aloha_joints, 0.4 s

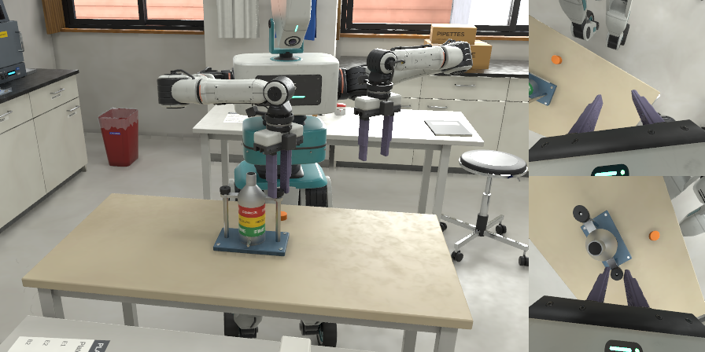R joints 100 20 -90 83 -81 95 -155, 492 -67 162, 0 0 -100, -63 78 0, 34. L joints 125 55 -105 124 114 -92 91, 349 220 203, 0 0 -100, -42 91 0, 69. Torso joints 315. Base. Camera 1684 -201 693, -92 8 -38, 8 100 0
[2.179, 0.968, -1.824, 2.157, 1.990, -1.602, 1.583, 0.54, 1.749, 0.345, -1.564, 1.455, -1.408, 1.654, -2.705, 0.26, 0.315, 0.000, 0.000, 0.000]

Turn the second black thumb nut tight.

[2.179, 0.968, -1.824, 2.157, 1.990, -1.602, 1.583, 0.54, 1.751, 0.346, -1.567, 1.456, -1.407, 1.652, -2.639, 0.11, 0.315, 0.000, 0.000, 0.000]
